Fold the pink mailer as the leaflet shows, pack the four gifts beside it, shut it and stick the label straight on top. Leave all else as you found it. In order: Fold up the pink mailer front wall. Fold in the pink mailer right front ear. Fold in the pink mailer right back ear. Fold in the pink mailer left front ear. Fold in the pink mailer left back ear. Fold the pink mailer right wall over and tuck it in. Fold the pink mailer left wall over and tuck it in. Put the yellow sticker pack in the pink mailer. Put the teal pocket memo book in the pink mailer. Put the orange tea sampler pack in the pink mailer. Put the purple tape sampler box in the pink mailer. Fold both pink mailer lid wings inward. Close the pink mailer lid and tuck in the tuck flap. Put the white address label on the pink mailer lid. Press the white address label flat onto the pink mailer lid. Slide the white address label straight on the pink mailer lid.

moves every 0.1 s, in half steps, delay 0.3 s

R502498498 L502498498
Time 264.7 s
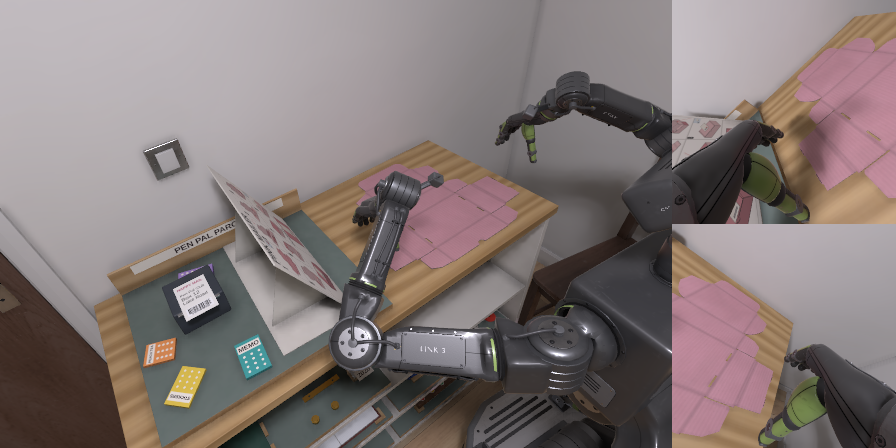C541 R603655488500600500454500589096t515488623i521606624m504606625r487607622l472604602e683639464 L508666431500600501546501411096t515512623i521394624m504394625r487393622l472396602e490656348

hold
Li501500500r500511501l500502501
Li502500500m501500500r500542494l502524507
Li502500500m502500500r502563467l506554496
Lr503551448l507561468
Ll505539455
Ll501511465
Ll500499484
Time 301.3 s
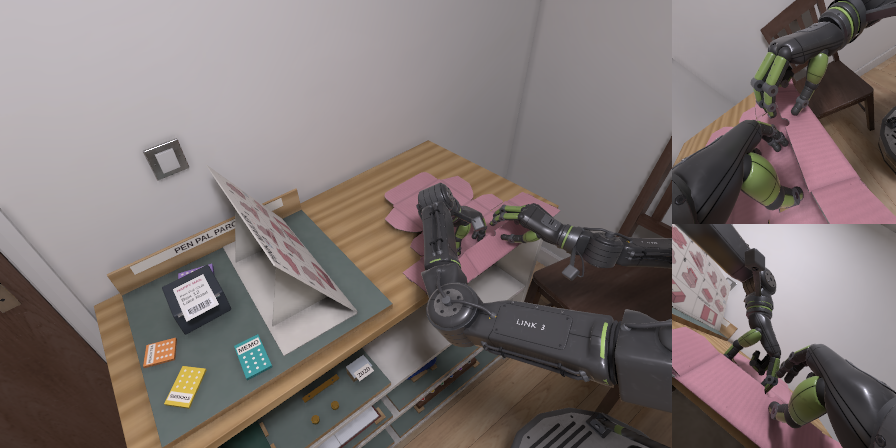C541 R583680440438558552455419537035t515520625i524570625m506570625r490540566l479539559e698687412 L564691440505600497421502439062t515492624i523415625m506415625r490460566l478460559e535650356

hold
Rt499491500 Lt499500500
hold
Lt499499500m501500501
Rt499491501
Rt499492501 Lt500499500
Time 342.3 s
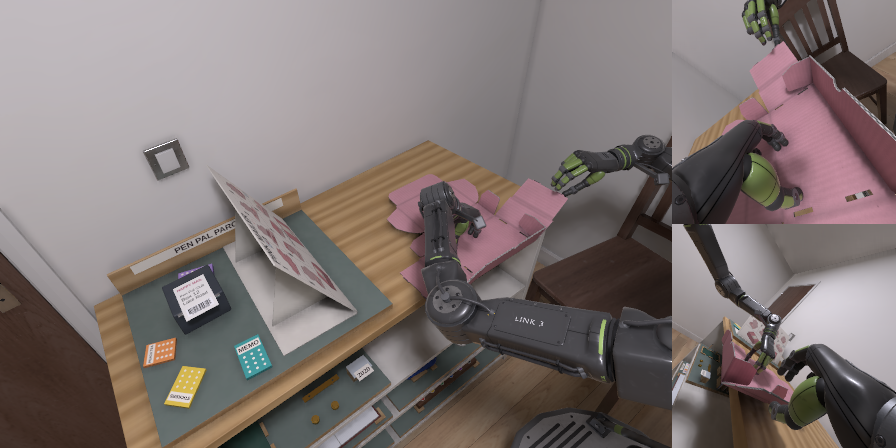C541 R627671463428569494433428481039t515520624i524575625m506574625r490540566l479539559e725669420 L563691444501600501423501436064t515493624i524414625m506414625r490460566l478460559e534649356

hold
R492486501504494489500t500492500i500507500m500508500e500476522 L499500496
R482464503513488468500 L499474496
R476450502517486453500t500494500 L501442492498490500500
R471448499518484450500 L506414485500472500500m500502499
R460458488519484454500 L505416469504456499500
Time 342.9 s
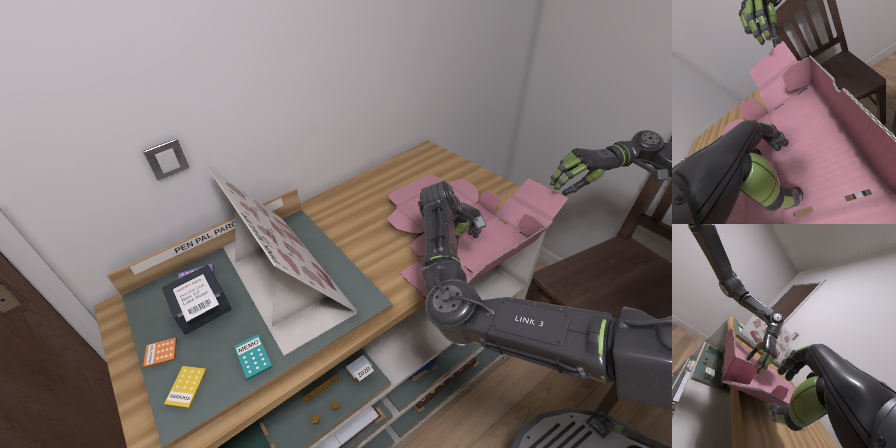C541 R627670464433574493429433477047t515516624i524578625m506578626r490540566l479539559e725667422 L563691444500600500423501436064t515492624i524414625m506412626r490460566l478460559e534648356

R439476473518484459500 L498434452506448499500
R419494460516484463500 L488458437508440499500m500501500
R405506452515482467500 L483476430510434496500
R402516447512482472500 L482486424512434496500
R405524449510484476500 L483490422512434496500
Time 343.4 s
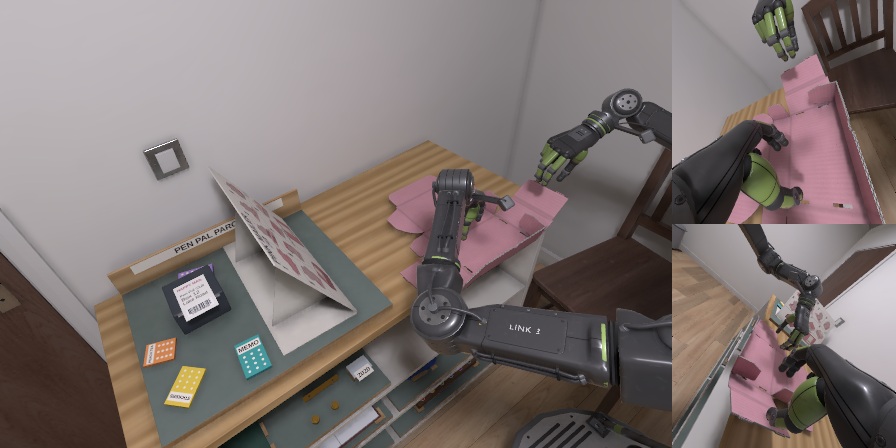C541 R615661461470595500414473457054t515512624i524581625m506582625r490540566l479539559e711651439 L563672437500600504450503413063t515492624i524414625m506414625r490460566l478460559e526643347

R416538455507488481500 L485502419508432497500
R433560464502492486500e428504493 L487520419506432499500e493510446
R458576478499496492500 L492534438504446499500
R485582492 L499546470
R500578498 L501552494498494500500
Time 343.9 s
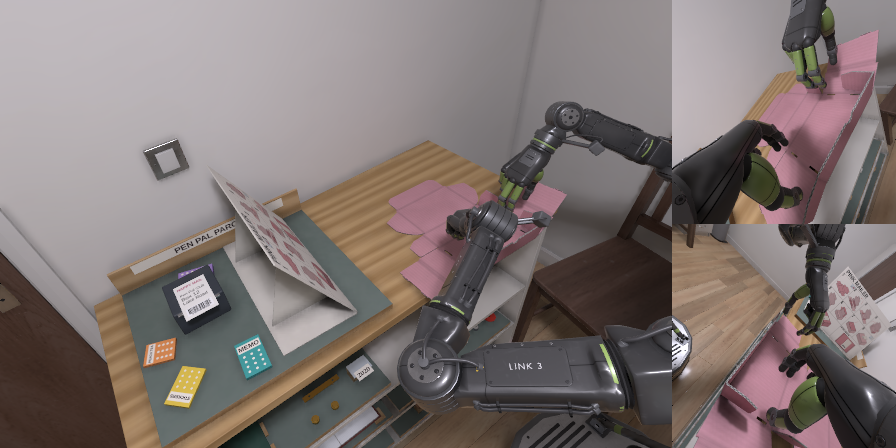C541 R591670448493600505417497444054t515512624i524581625m506582625r490540566l479539559e682647444 L557671416498599513511513402063t515492624i524414625m506414625r490460566l478460559e519644325

R504566501 L501550504
R504550499 L501536504
R502534498
R502520498 L502502500
R504520499
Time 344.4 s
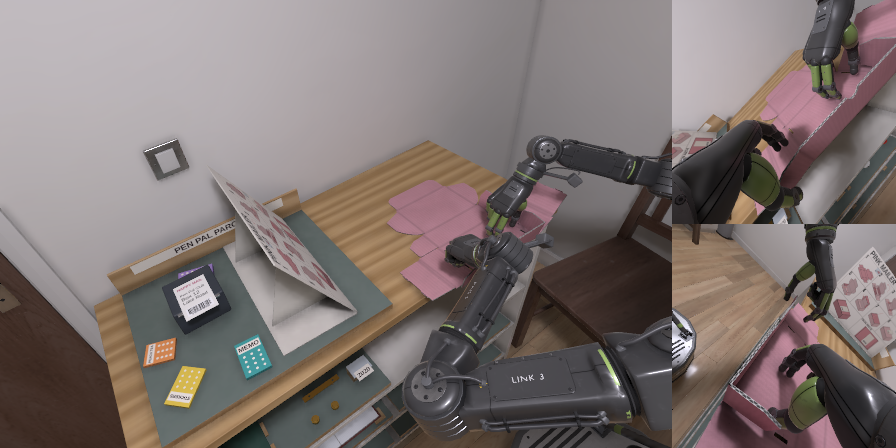C541 R587690447495600504418499443054t515512624i524581625m506582625r490540566l479539559e677654441 L556683411496599513529514405063t515492624i524414625m506414625r490460566l478460559e520649318

R504522501
Ri500502501
R504522501t501501501
Ri499503501
Rt501502501
hold
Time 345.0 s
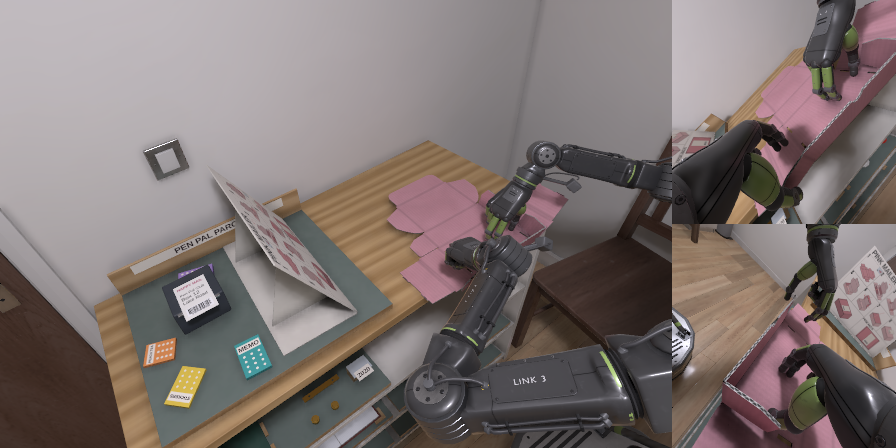C541 R587692446494600504418498443054t515511624i524580625m506582625r490540566l479539559e677656440 L556684411496599513529514405063t515492624i524414625m506414625r490460566l478460559e521650318

Ri499504501
L498500502
L499500504
Rt502502500i499505501
hold
Rt502502499i499505500
Ri499506500 Lt500493500i500506500m500506500
L496508503496500499500t500495500i500502500m500502500
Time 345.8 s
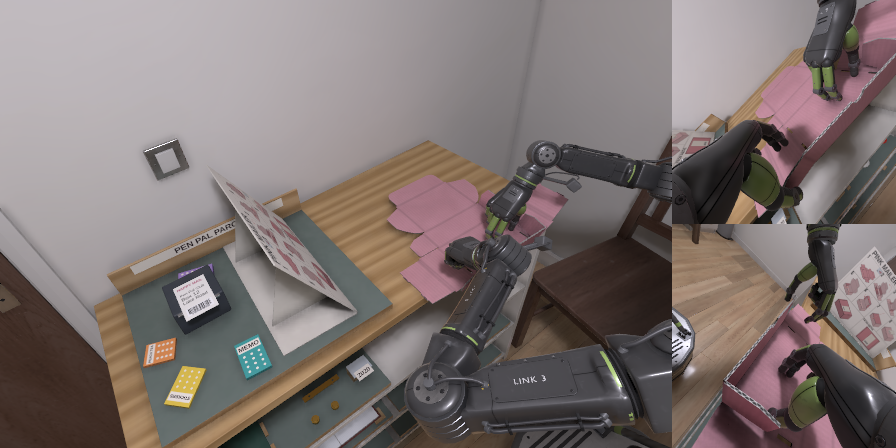C541 R587692446494600504418498442054t514512625i524580626m506582625r490540566l479539559e677656440 L556684411496599513529514405063t515492624i524414625m506414625r490460566l478460559e521650319

L491516509493500497500t501482499i499508500m500508499r500500498l501500499
Rt502501500 L478512524491498497500t500496500i500505500m500505500r500501500l501500500
L468502538491494497500t500502500i500505500m500505500r500500501
Rt502501501 L475496549489490496500i501504500m500504500r500500501
Ri500506500 L489496555489490496500t501483497i500507499m500506498r500499499l500500499
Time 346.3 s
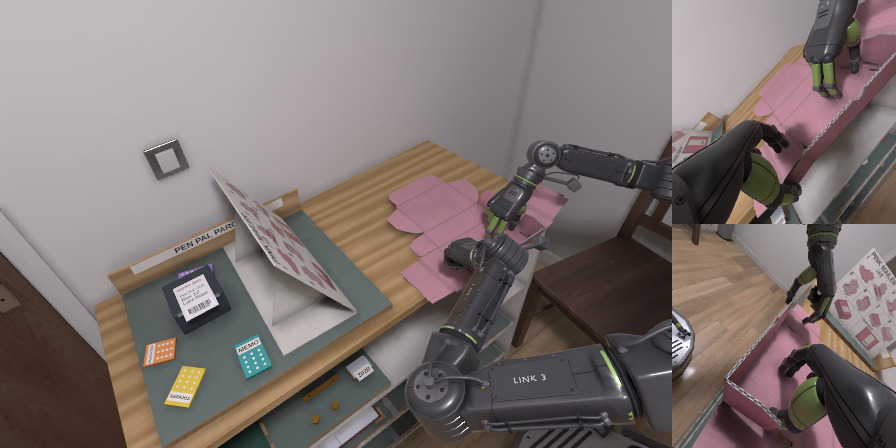C541 R587692447493600504418497442054t515512624i524581625m506582625r490540566l479539559e677656440 L555686412497599511529511405052t515485624i523418625m506419625r490460566l478460559e521650319

L506496552491492497500t502464491i499514497m500513496r500500497l500500497e514496565
Ri500506500 L521498545494496499500t504455485i498518495m500516494r500500497
L533498539498498500500t500509502i500496501m500496502r500500501l500500501
L539500530t499528507r500500502l500500502
L544504519496504499500t498538509
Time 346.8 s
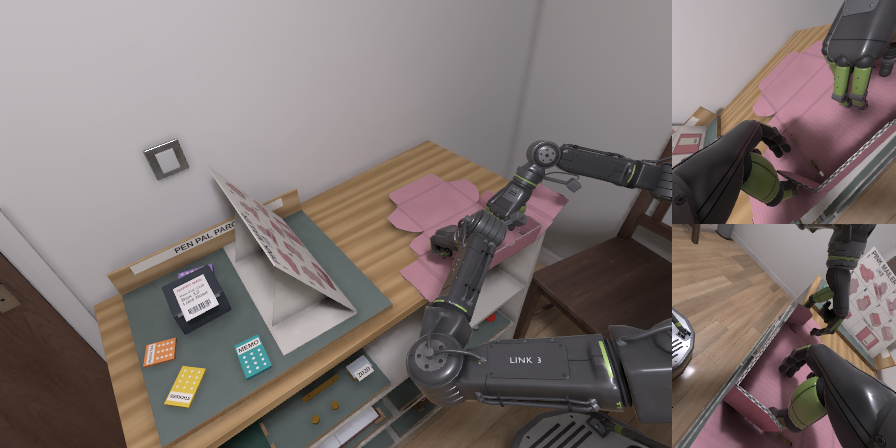C541 R587692447494600504418497442054t515513624i523581625m506582625r490540566l479539559e677656440 L550686422500600502535502406037t515479624i524428625m506427624r490460565l479460559e523650333

L546508511489508496500t499524502r500500501l500500501
L545508503487510494500t500514500
L540508498487512496500t501507500
L524504496t502502500
L506500497t502498500
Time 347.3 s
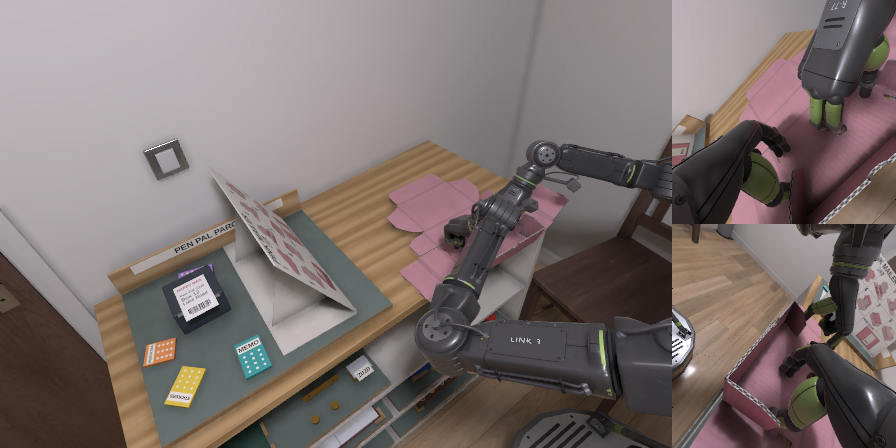C541 R587692447494600505418498443053t515513624i524581625m506582625r490540566l479539559e677656440 L562687431501600496534496406046t514487625i523427625m506426625r490460566l479460559e529651345

Rt501499501 L482494501506496501500t502496500
L462488504511494502500t502494500
Rt501499500 L453484495513498504500t501494500
L451480488513504504500t501494500
L455468483513506504500t500495500e472480452
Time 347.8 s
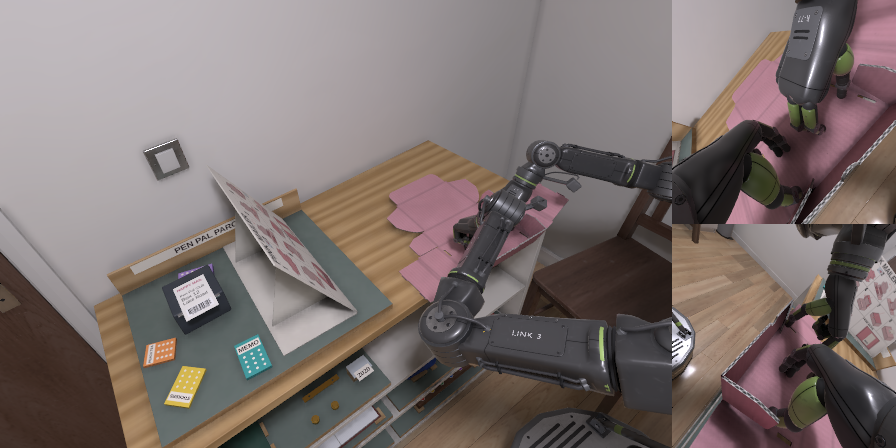C541 R587692447494600505418498443053t515513624i524581625m506582625r490540566l479539559e677656440 L566688430502600492529492405049t515490625i523426625m506426625r490460566l478461559e530651347

Rt501499500i500506501 L462454480515502504500
L492438473515500504500t499497499
L527432463513500504500
L561454454511500504500
L579488447509500503500
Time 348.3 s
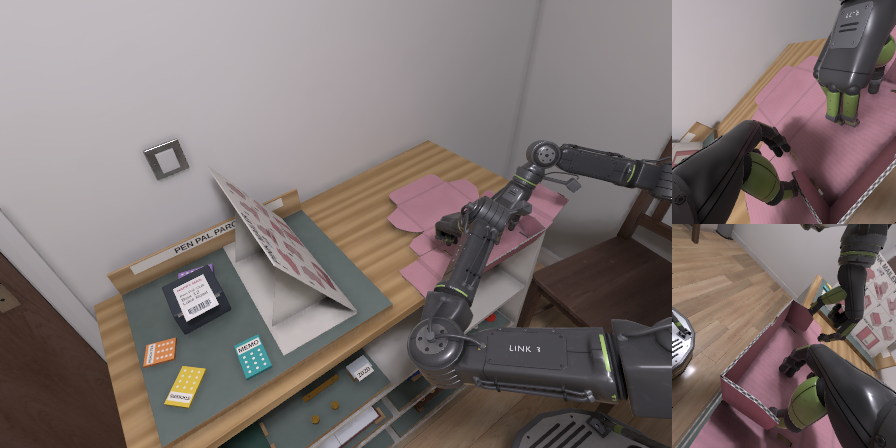C541 R587692447494600505418498443054t515513624i523581625m506582625r490540566l479539559e677655440 L554682428499600503528503404041t516482625i523426625m506426625r490460566l478461559e523648336

L569522461507500503500
L542538483507500503500
Ri501507500 L513536508e506516501
L490524528
L483510531
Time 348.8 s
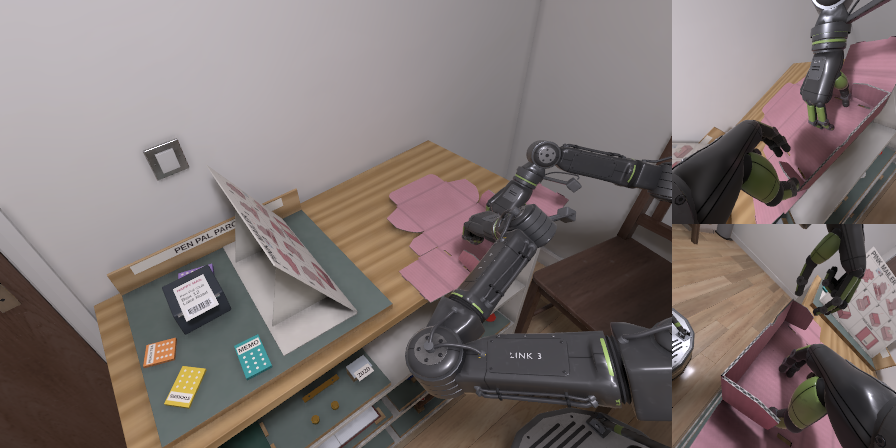C541 R587692447494600504418497443054t515513624i523581626m506582625r490540566l479539559e677656440 L567673416495599515528516405039t515480624i523426625m506426625r490460566l478461559e523649333

L485498523
L490482504t500500501
Rt500498501 L490470487502502500500
L465464485505518505500
L436466492508536511500
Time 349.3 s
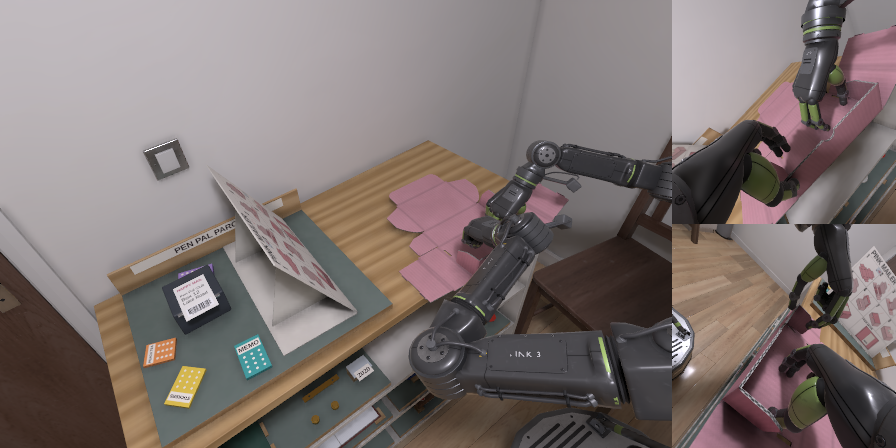C541 R587692447494600504418497443054t515513624i524581625m506582625r490540566l479539559e677656440 L567678421495599516528517406040t515481624i523426625m506426625r490460566l478461559e524651335

L419486503512548512500
L417508511518554511500
L427522522522550511500
Rt500498500i500507500 L436530531526546508500e495484466
L448530531523538504500e494480489
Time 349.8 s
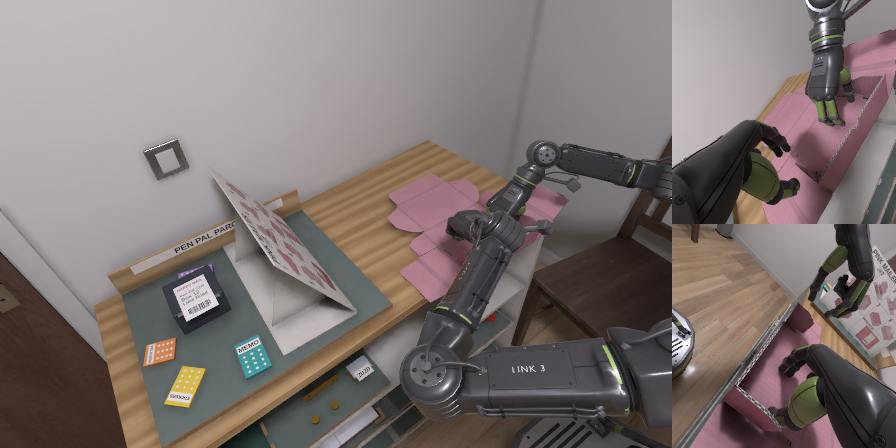C541 R587692447494600505418498443054t515513625i524581625m506582625r490540566l479539559e677655440 L555671420493597524504524403040t515481625i523426625m506426625r490460566l478461559e519644321

L460522529520530501500
L468520527516524501500
Rt500498500 L470520529514522502500
L473520533516526499500e523568531
L470520541518532497500e535582553
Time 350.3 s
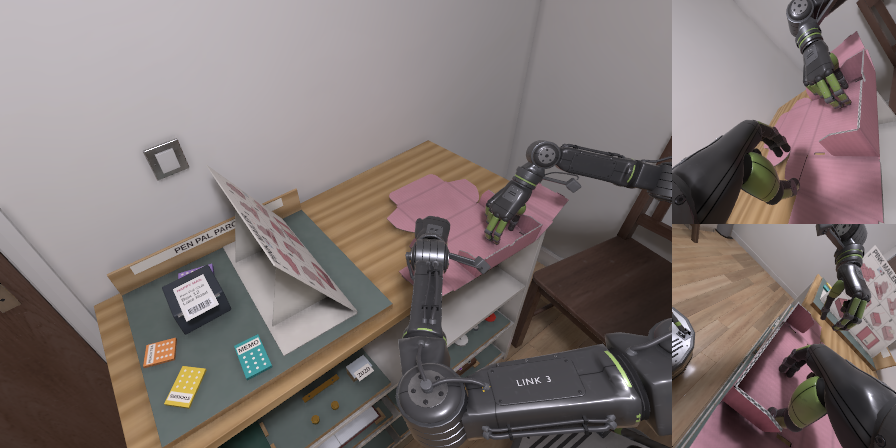C541 R587692447494600505418498443054t515512625i524581625m506582625r490540566l479539559e677656440 L539678428501590544466542416040t515481625i523426625m506426625r490460566l478461559e517639313

L467524546520536497500
Rt500498500i501508501 L474524543518532497500
L490532526
L500528510
L502516500500500502500
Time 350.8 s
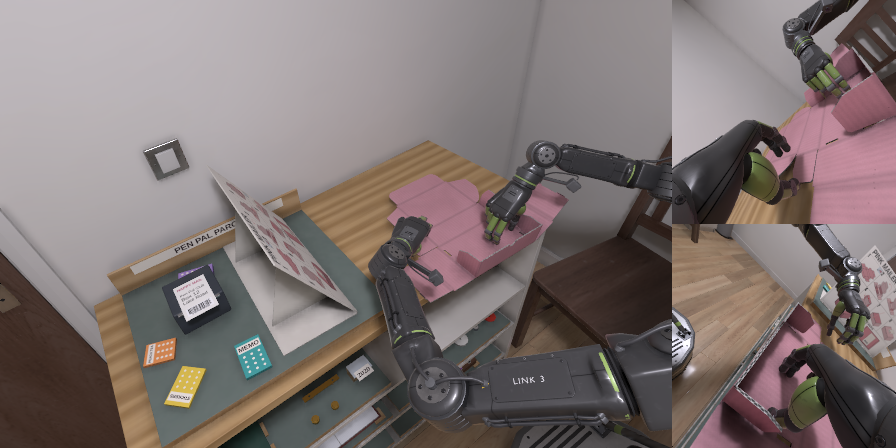C541 R587692447494600505418498443054t515512624i523581625m506582625r490540566l479539559e677656440 L530683439516581556447555435040t515481625i523426625m506426625r490460566l478461559e524655325

Ri500508500
Rt499498500
hold
L505502505t501502499
L514502512500502500500
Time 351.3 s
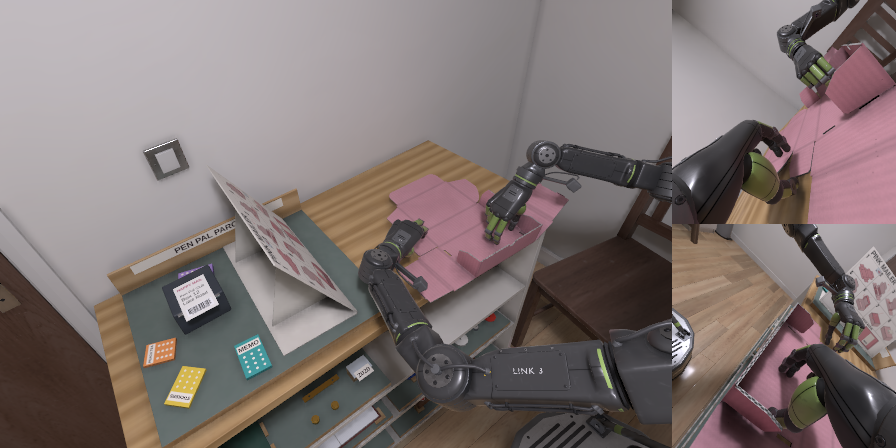C541 R587692447494600504418497443054t515512624i524581626m506582625r490540566l479539559e677656440 L529688442520579558442558442038t514479625i523426625m506426625r490460566l478461559e527659332

Ri501509500 L518494513t501503500
L516476510
L513462508498500500500
L518456511
L525456516496502503500t501497500
L534464521495502505500t501494500e490470514
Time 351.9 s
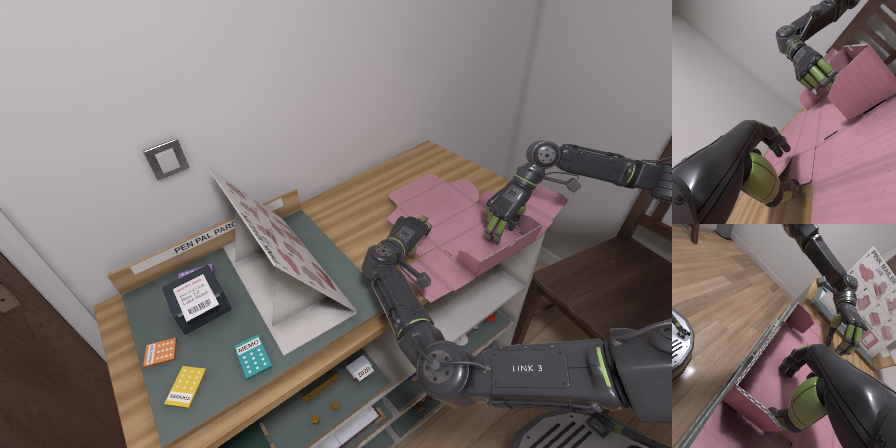C541 R587692447494600504418497443054t515512624i524581625m506582625r490540566l479539559e677656440 L532686444521579558442557442042t515483624i523426625m506426625r490460566l478461559e528659333

L543474526495500505500t502491499
L547490529495500505500t504490499
L545502525495500505500t505488499
L531510515t508488500
Rt498500500 Lt509491500
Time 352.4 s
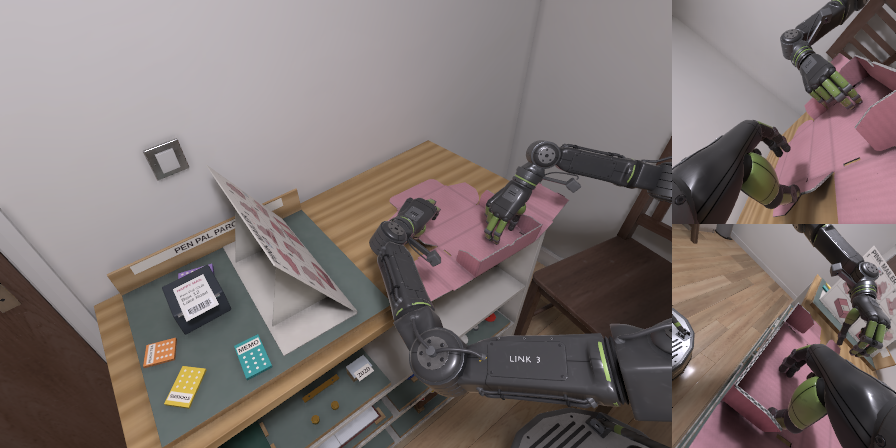C541 R587692447494600504418498443054t515512624i524581625m506582625r490540566l479539559e677656440 L538676448518582554440553440047t511488625i523426625m506426625r490460566l478461559e525651336

Ri501509500 Lt509498501
L502514502t506505502
Lt499506501
Rt497499501 Lt496506501
Ri501507501 L498498498
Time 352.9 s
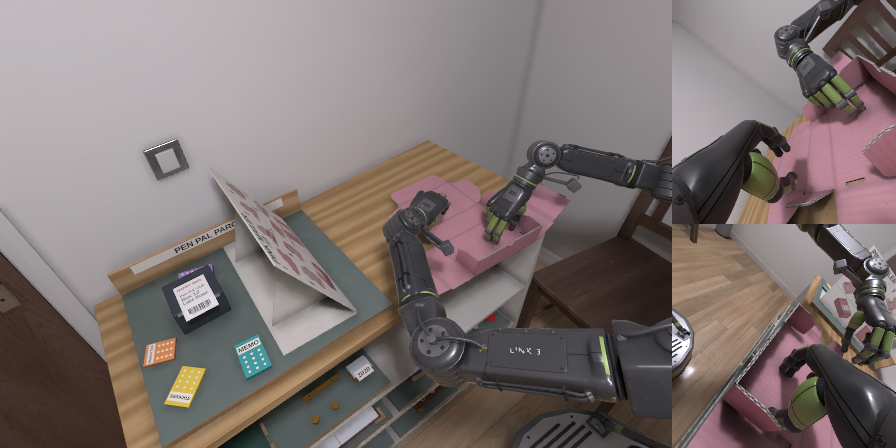C541 R587692447494600504418498443055t516512624i523582625m506582625r490540566l479539559e677656440 L544676451515584552438549439032t518473623i523426625m506426625r490460566l478461559e525650339

L498498498
Rt497500500i501505500m500499500 L500498498t499501500
Rt499508499i500498500m500496499r500500499l500500499
Rt500516497i500493499m500492498r500500497l500500498
Rt500523496i499489499m500490498l501500497 L498498498
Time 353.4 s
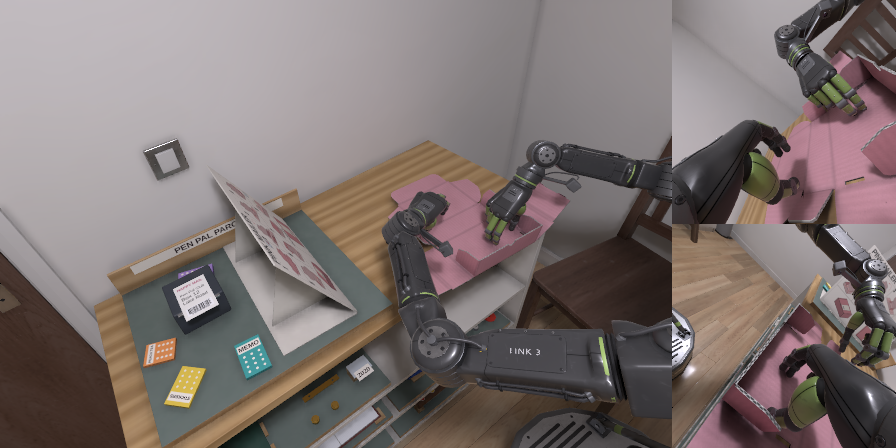C541 R587692447494600505418498443056t516512625i524584626m506582625r490540566l479539559e677656440 L544676451516584553439550439039t515480625i523426625m506426625r490460566l478461559e526651339

Rt500517498i499490499m500496499r500500497 L475492484503504495500
Rt500503500i500492500m500501500r500500497l501501497 L451486469507506493500
Rt499484503i500498501m500507502r500500502l500500502 L444498465507504495500
Rt499479502i500501501m500508501r500500502l500500502 L453516471
Rt499477502m500506501l500499503 L473526482
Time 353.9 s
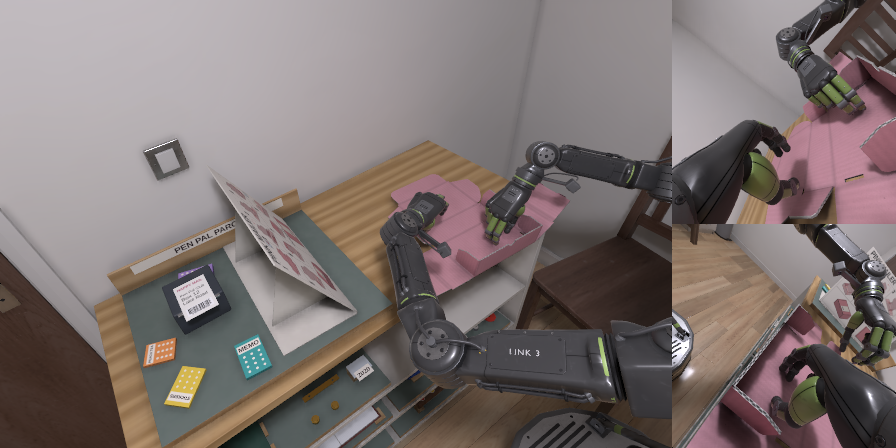C541 R586692446493600504418496443032t516530622i523581624m506572623r490540563l479539557e677656440 L541675450517583553439551440039t515480625i523426625m506426625r490460566l478461559e525651337

Rt500476501r500500502l500500502 L493516495
Rt500478501i500502501 L504506501498500500500
Rt500480500i500502501
Rt501483500i501502501
Rt501490500
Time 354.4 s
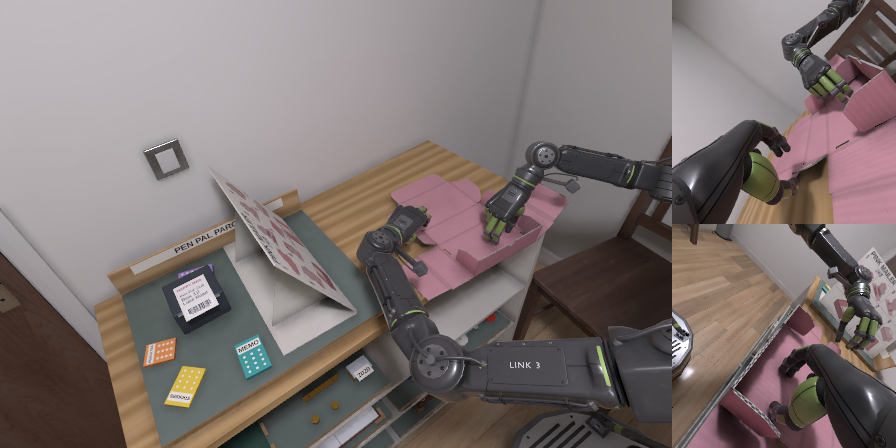C541 R586692446493600504418497443047t515519623i523580625m506581625r490540565l479539559e677656440 L531679443520581556439555443039t515480625i523426625m506426625r490460566l478461559e525654334

Rt500502500
R502498500500500500500t500506500
Rt500509500
Rt500509500
Rt500509500i499499499
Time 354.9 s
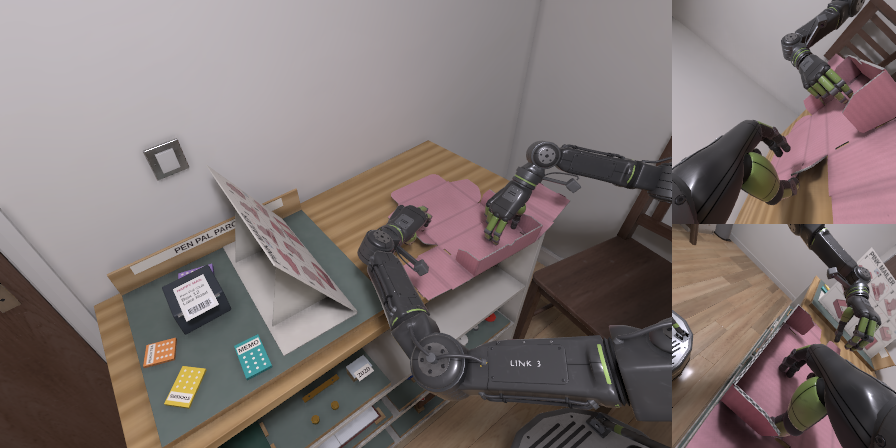C541 R586692447493600504418496443067t515500624i524582626m506581625r490540566l479539559e677656440 L531679444520581555439554443039t515480625i523426625m506426625r490460566l478461559e525654334

R502500498t500509500
Rt500508500
R504508497t500507501 L513512506
R508520499502500498500t500507501 L533530517
R508524499 L540522522
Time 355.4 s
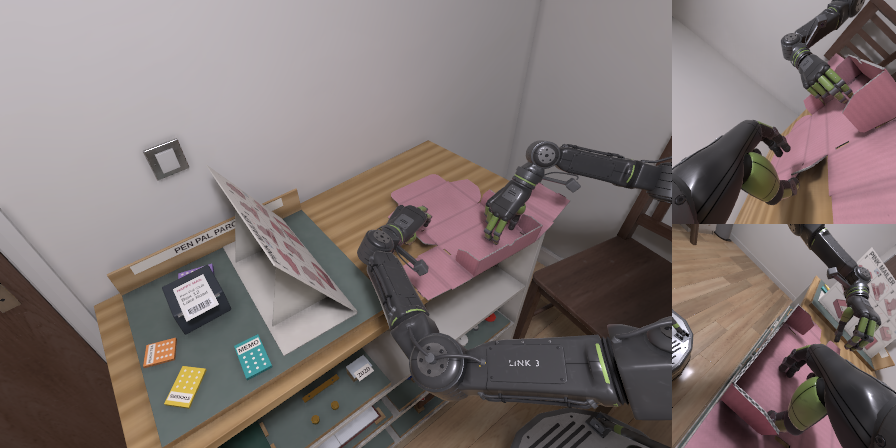C541 R586692447493600504418496443058t515509624i524581625m506581625r490540566l479539559e678656440 L531679444520581555439554443039t515480625i523426625m506426625r490460566l478461559e525654333

L533492519
R506526499 L529474520
Rt502506500i501499501 L536470521
L540476524497500505500
L545488527490500512500
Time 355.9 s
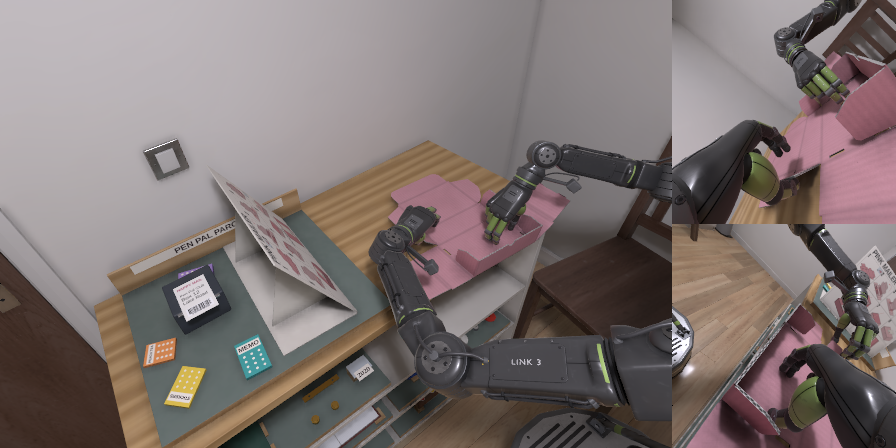C541 R587692447494600506418498443055t514512625i523582625m506581625r490540566l479539559e677656440 L538682447520581555439554443039t515480625i523426625m506426625r490460566l478461559e527656336

Ri501499500 L547502529489500510500e501474530
L547514525495500505500
R506526497i500498500 L540528520t501498499
Rt502506499 L533538517
L522532513
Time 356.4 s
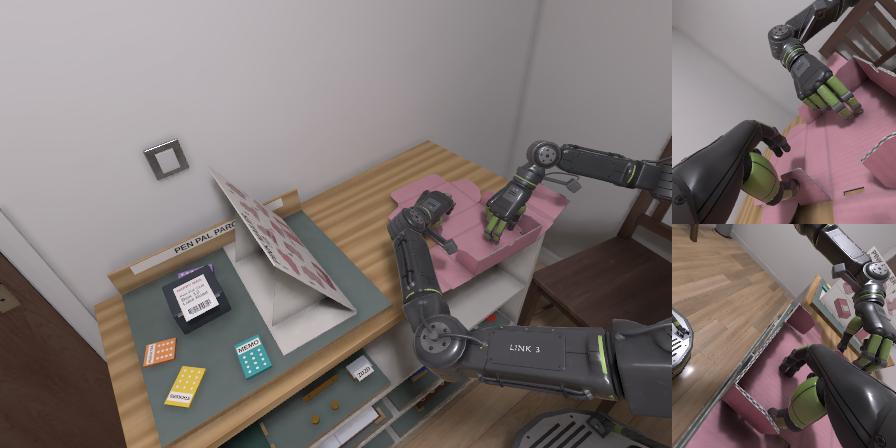C541 R587692447494600505418498443055t514512625i524582625m506581625r490540566l479539559e677656440 L549678454516585551436548440041t515482625i523426625m506426625r490460566l478461559e527651342

Ri500497501 L509516505
L497492496
Rt503506500 L487470492
L473460486
L467462481t500501501
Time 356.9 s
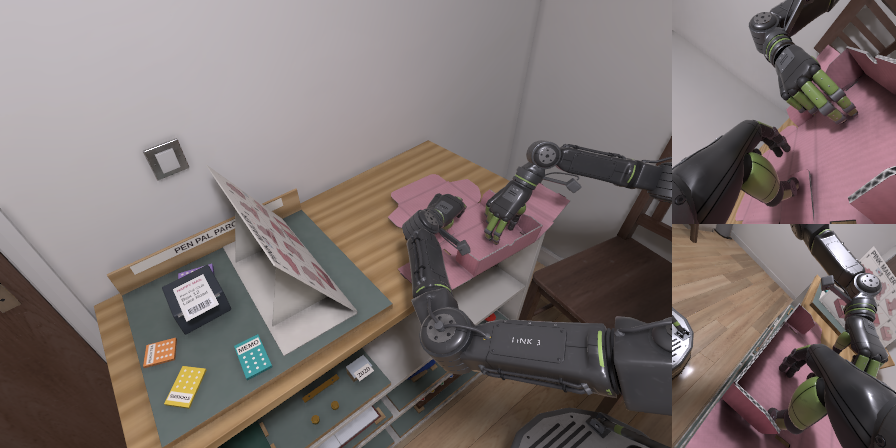C541 R586692447493600505418497443055t514512624i524582625m506581625r490540566l479539559e677656440 L556685458515585550436547440039t515480624i523426625m506426625r490460566l478461559e531654346

Rt503507501 L460478478491506506500
Ri500497500 L460498478476516514500
L460512480465522522500
L465516483463526524500
L478512489467524522500
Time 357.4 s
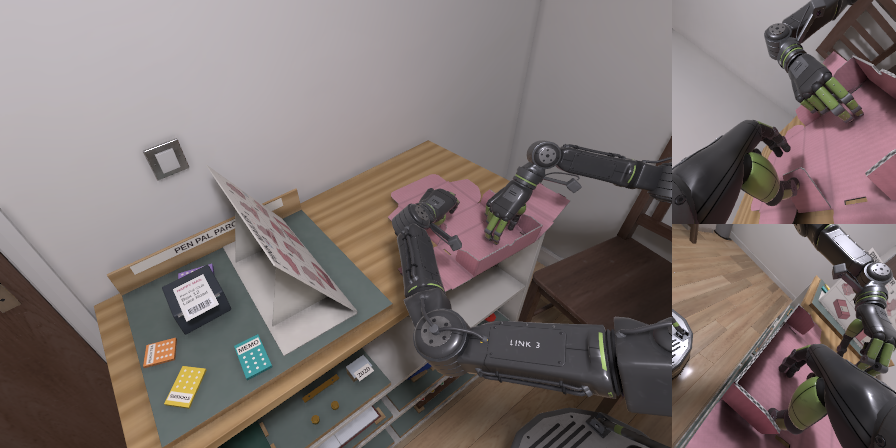C541 R586692447493600504418497443055t514511624i524582626m506581625r490540566l479539559e678656440 L549678453514587548434544440039t515480624i523426625m506426625r490460566l478461559e527650343

L493506497475518518500
Rt504508500 L500500500484512513500
hold
hold
hold
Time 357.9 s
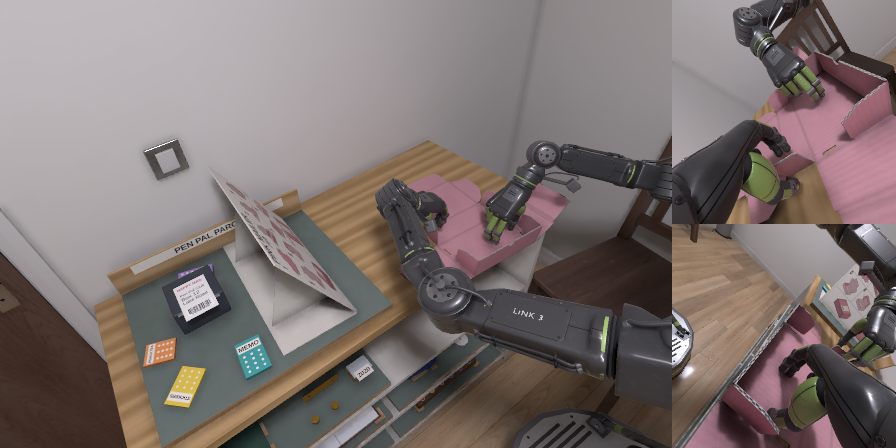C541 R586692447493600505418497443055t515512625i524582626m506581625r490540566l479539559e677656440 L541682449503598518416512447040t515480625i523426625m506426625r490460566l478461559e531639357

Rt504508499
Ri500496499
L504500501
hold
Ri500495500
hold
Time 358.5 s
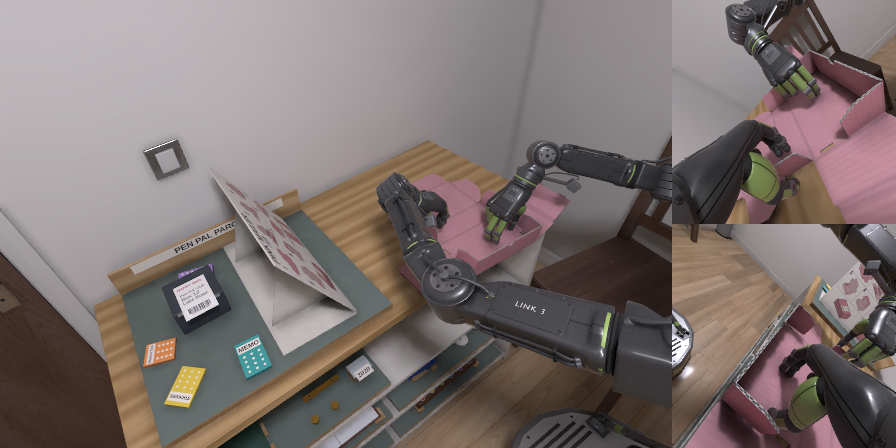C541 R586692447493600505418497443055t515512624i524582625m506581625r490540566l479539559e677656440 L541682449501599515415509448040t515480625i523426625m506426625r490460566l478461559e532637359

Rt504508500
Lt500494500i500504500m500505500
Ri500494501 L504498501
Lt500494500i500504500m500505500
L504498501t500495500i500504500m500505500
Lt500495500i500504500m500505500
Lt499495500i500504500m500505500
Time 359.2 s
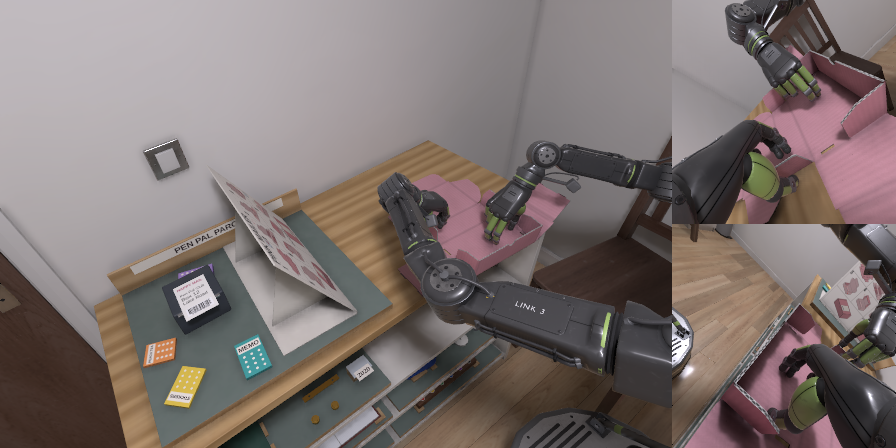C541 R586692447493600505418497443054t515512624i524582625m506581625r490540566l479539559e677656440 L542682449501599515415509448031t515475625i523430625m506430625r490460566l478461559e532638359

Lt499495500i500504500m500505500
Rt502507501 Lt500495500i500504500m500505500
Rt502506501 Lt500495500i500505500m500505500
Lt500495500i500505500m500505500
Lt500495500i500505500m500505500
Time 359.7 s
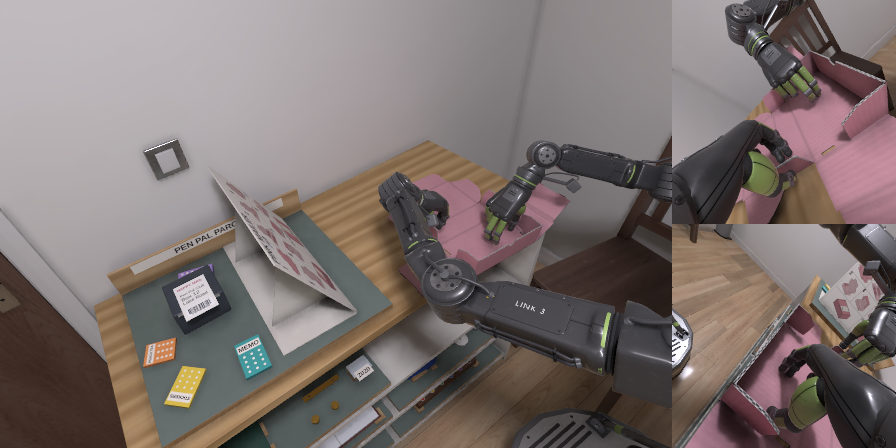C541 R586692447493600505418497443053t516513624i524581626m506581625r490540566l479539559e677656440 L542682449501599515415509448017t515468625i523436625m506437625r490460566l478461559e533638359

Rt501505500 Lt500495500i500505500m500505500
Ri499496499 Lt500494500i500505500m500505500
Li500505500m500505500
Lt500499499i500505500m500500499
Rt501504500i500497500 Lt501493497i500502499m500503498
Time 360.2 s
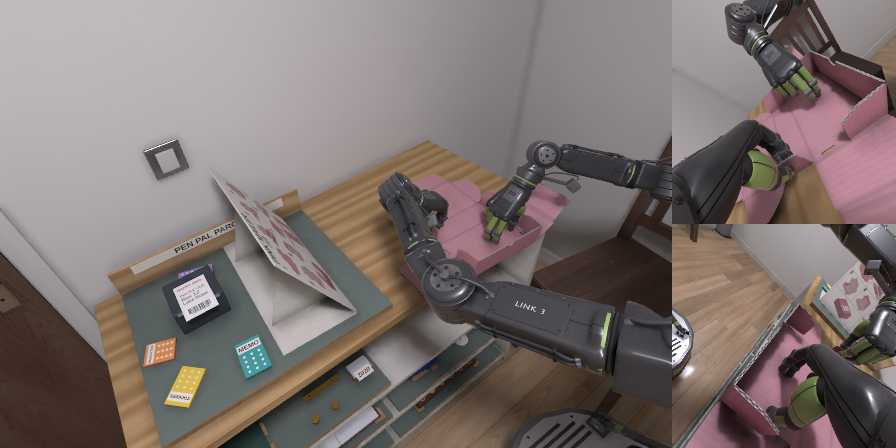C541 R586691447494600505418498443052t516514625i524581626m506581625r490540566l479539559e677656440 L542682449501599515415509448003t515461625i523443625m506445626r490460566l478461559e533638359

Rt501503499 Lt501484494i499504497m500507496r500500498l501500498
Lt502477491i498507496m499510495r500500497
Ri501498500 Lt502477490i498509496m499511494l501500497
Rt501503500 Lt502478491r500500497
Lt503479491m499512494r500500497l500500498
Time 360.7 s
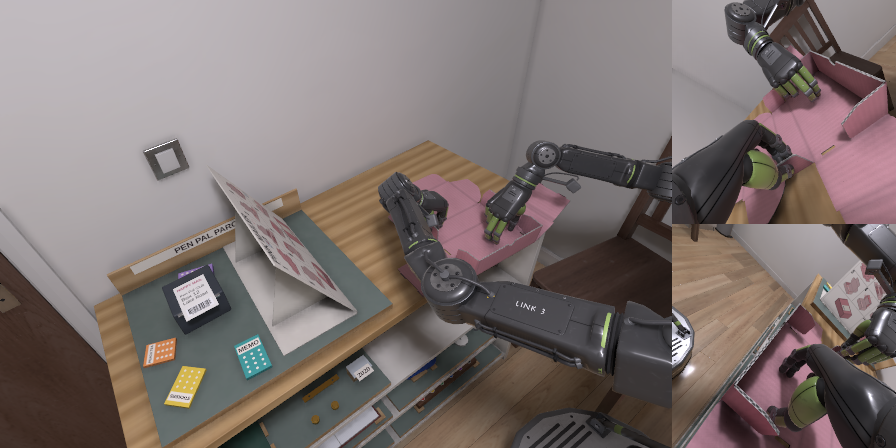C541 R586692447494600505418498443052t516514624i523580625m506581625r490540566l479539559e677656440 L542682449501599515415509448000t515459624i524446625m507446625r490460565l479460558e533638359

Ri500499501 L502498498502500502500r500500497l500500498
Rt500502501 L505498493516498510500r500500497l500500498e474504462
Ri500500501 L510496486529496520500
L513496478536496525500r500499497l500499498
L516498473541496526500
